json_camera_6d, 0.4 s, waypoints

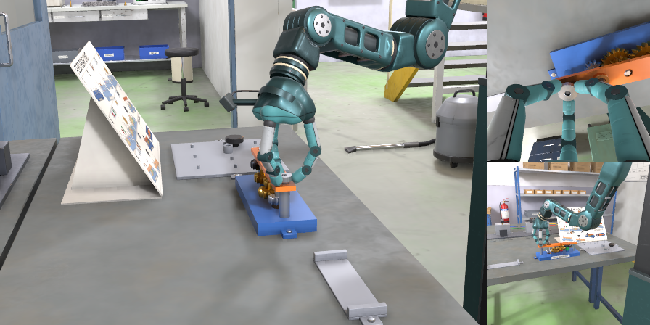R 67 19 1123, 2 96 27, 61 -23 76, 22, tips 0 -20 152, 16 9 151, -17 10 151. Camera 429, -2 -96 -28
{"arm": {"position": [0.067, 0.019, 1.123], "rotation": [-0.793, -0.152, 0.590, 0.609, -0.228, 0.760], "gripper": 0.022, "thumb": [0.000, -0.020, 0.152], "index": [0.016, 0.009, 0.151], "middle": [-0.017, 0.010, 0.151]}}

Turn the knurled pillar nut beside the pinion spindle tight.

{"arm": {"position": [0.066, 0.018, 1.122], "rotation": [-0.836, -0.137, 0.531, 0.548, -0.240, 0.801], "gripper": 0.022, "thumb": [0.000, -0.021, 0.152], "index": [0.016, 0.009, 0.151], "middle": [-0.017, 0.010, 0.152]}}
